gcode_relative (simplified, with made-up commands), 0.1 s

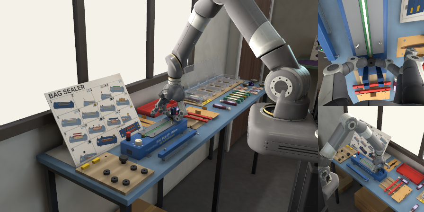R 511 -261 56, 4 -2 -100, 89 -45 4, 16, tips 0 -21 157, 30 103 173, 0 19 159, -30 105 172. Base. Camera 195 1032 595, 27 -90 -34, -96 -29 3

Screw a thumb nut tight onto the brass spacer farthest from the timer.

G91 G1 X-0.2 Y-0.7 Z0.0 A0.0 B0.0 C-2.1 S1.2
M100 (thumb) 0.0 -8.0 5.0
M100 (index) 0.0 -2.6 1.8
M100 (middle) 0.0 14.0 9.0
